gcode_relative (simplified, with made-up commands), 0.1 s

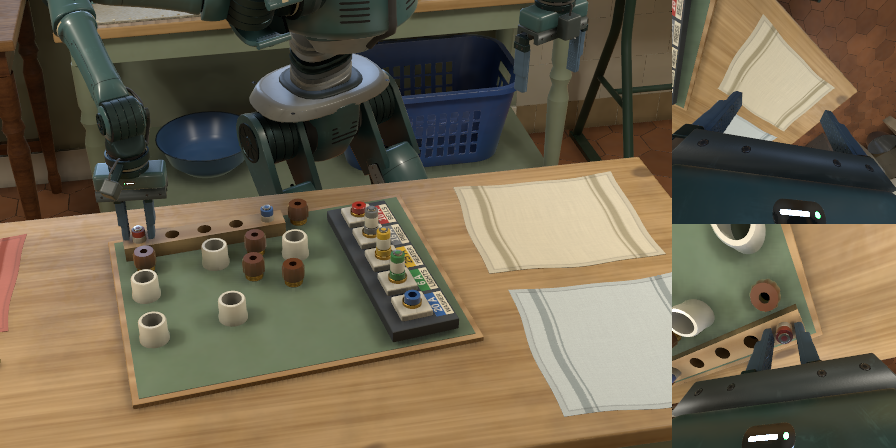R 196 -561 874, 0 0 -100, -52 -85 0, 30. L 475 75 1072, 0 0 -100, 0 100 0, 110. Base. Camera 1544 -1116 1849, -67 48 -56, 59 81 -2

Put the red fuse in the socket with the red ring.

T1 G91 G1 X0.0 Y0.0 Z0.0 A0.0 B0.0 C0.0 S10.5
